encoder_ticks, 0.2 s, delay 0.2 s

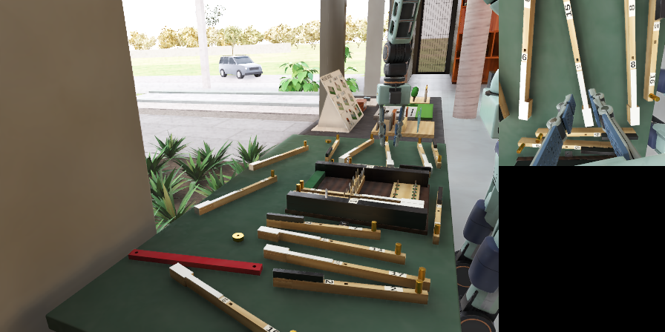R joints 4 35 -23 133 43 19 11, 341 -145 65, 0 0 -100, -97 -24 -1, 29. Torso joints 446. Base. Camera 234 1129 405, 42 -85 -32, -90 -43 -5
2096,2441,1786,3564,2541,2267,2174,29,446,0,0,2048

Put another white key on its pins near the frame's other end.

2135,2463,1781,3540,2553,2270,2181,29,446,0,0,2048
